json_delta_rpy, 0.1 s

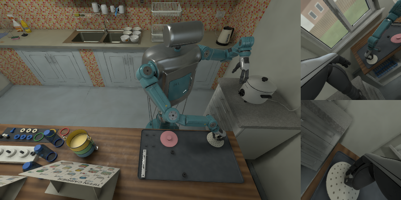R 497 105 36, 0 0 -100, 76 65 0, 7, tips 15 34 124, 21 55 125, 4 58 125. L 319 340 401, 0 0 -100, -88 48 0, 96, tips 15 12 123, 21 -106 124, 4 -106 125. Base. Camera 636 -568 991, -57 35 -74, 53 85 0

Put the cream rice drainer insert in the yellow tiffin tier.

{"right": {"position": {"x": -0.1, "y": -1.0, "z": 10.0}, "grip": 0.00}}
